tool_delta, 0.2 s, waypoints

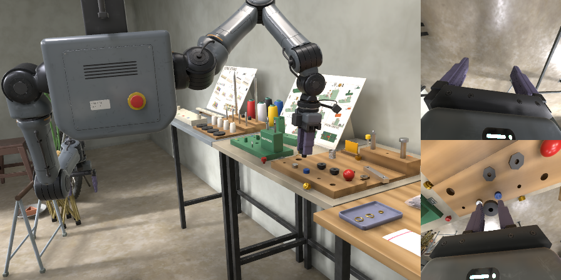R 273 370 1170, -9 100 1, 20 3 -98, 32. L -582 595 1513, 0 100 0, -98 0 -19, 94. Base. Camera 1268, -2 26 96, 100 7 0

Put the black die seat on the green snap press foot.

R487439492501497483468 L500500500500500500500 B500500500
